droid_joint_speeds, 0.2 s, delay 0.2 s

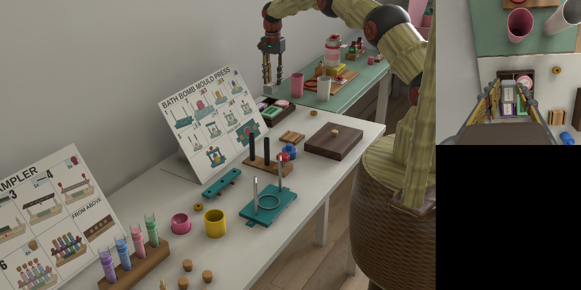R joints 20 59 11 41 0 68 60, 805 -282 130, 0 1 -100, -99 -16 0, 41. Torso joints 244. Base. Camera -325 990 820, 66 -55 -51, -67 -74 -8

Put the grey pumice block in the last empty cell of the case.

[0.00, 0.03, 0.00, -0.02, 0.00, -0.01, 0.00, 0.78, 0.000, 0.000, 0.000, 0.00]
